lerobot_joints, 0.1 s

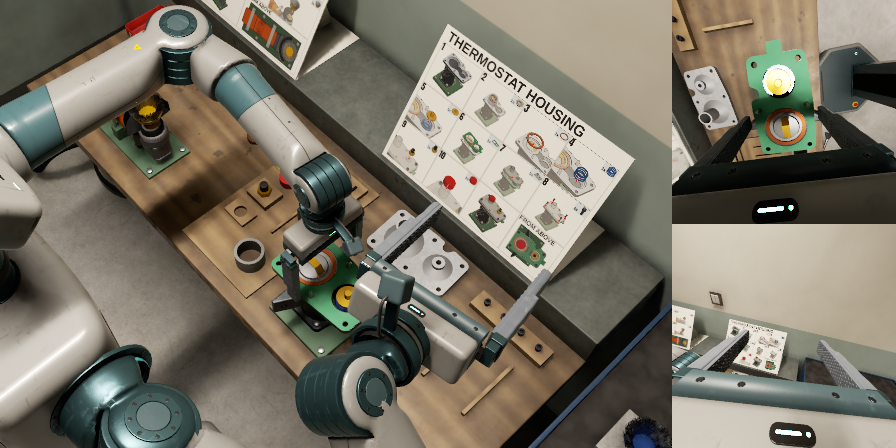R joints 69 77 -3 143 -98 91 50, 460 -384 1482, 95 12 -29, 13 -99 0, 128. L joints 87 5 -95 102 -94 85 5, 492 -90 1018, 0 0 -100, -100 4 0, 124. Torso joints 818. Base. Camera 32 -588 2234, 38 38 -84, 71 -70 0
{"right_j1.pos": 69.3, "right_j2.pos": 77.5, "right_j3.pos": -2.7, "right_j4.pos": 142.9, "right_j5.pos": -98.4, "right_j6.pos": 90.5, "right_j7.pos": 49.9, "right_grip.pos": 100, "left_j1.pos": 87.1, "left_j2.pos": 5.5, "left_j3.pos": -95.2, "left_j4.pos": 102.4, "left_j5.pos": -94.0, "left_j6.pos": 85.3, "left_j7.pos": 5.0, "left_grip.pos": 97, "t1.pos": 818.0, "forward.pos": 0.0, "left.pos": 0.0, "turn_left.pos": 0.0}

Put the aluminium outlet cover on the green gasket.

{"right_j1.pos": 69.4, "right_j2.pos": 77.4, "right_j3.pos": -2.8, "right_j4.pos": 142.9, "right_j5.pos": -98.4, "right_j6.pos": 90.6, "right_j7.pos": 49.9, "right_grip.pos": 100, "left_j1.pos": 89.3, "left_j2.pos": 6.9, "left_j3.pos": -93.4, "left_j4.pos": 98.6, "left_j5.pos": -91.2, "left_j6.pos": 86.8, "left_j7.pos": -0.5, "left_grip.pos": 89, "t1.pos": 818.0, "forward.pos": 0.0, "left.pos": -0.2, "turn_left.pos": 0.0}
